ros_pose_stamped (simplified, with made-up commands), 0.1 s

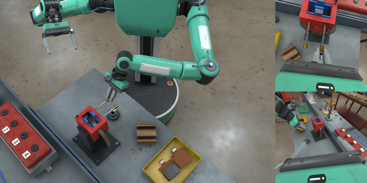R 441 -358 376, 77 36 -53, 53 -82 22, 110. L 585 -126 220, 41 -32 -86, -61 -80 1, 13. Base. Camera 1219 79 1228, -56 -7 -83, -11 99 0
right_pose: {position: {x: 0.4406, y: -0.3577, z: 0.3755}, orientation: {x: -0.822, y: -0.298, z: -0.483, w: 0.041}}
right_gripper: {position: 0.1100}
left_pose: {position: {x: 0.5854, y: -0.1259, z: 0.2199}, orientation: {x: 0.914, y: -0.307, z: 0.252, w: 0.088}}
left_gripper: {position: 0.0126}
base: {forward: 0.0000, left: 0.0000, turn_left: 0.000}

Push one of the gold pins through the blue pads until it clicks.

left_pose: {position: {x: 0.5849, y: -0.1261, z: 0.2210}, orientation: {x: 0.914, y: -0.307, z: 0.249, w: 0.087}}
left_gripper: {position: 0.0000}
base: {forward: 0.0001, left: 0.0000, turn_left: 0.000}
